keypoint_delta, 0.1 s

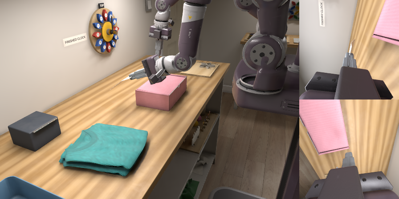R 32 306 1161, -12 99 6, -90 -13 42, 0. L -73 324 891, -83 37 41, 33 93 -17, 0. Base. Camera 492, -1 43 90, 100 3 0

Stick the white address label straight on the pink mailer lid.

R500500500 L542500543499499500502508498 B500500500
